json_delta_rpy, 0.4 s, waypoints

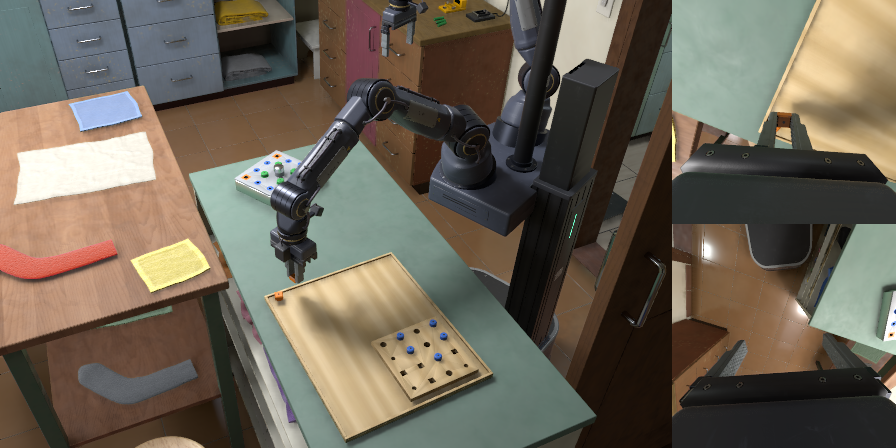R 445 -1 309, 0 0 -100, 0 100 0, 110. L 142 763 75, 0 0 -100, -100 2 0, 19. Base. Camera -691 1522 1157, 52 -57 -64, -74 -67 -1

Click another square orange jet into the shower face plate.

{"right": {"position": {"x": 0.6, "y": -0.3, "z": -0.3}}, "left": {"position": {"x": 145.7, "y": -74.3, "z": 17.5}, "rotation": {"roll": 0.0, "pitch": 0.2, "yaw": 2.5}, "grip": 0.00}}
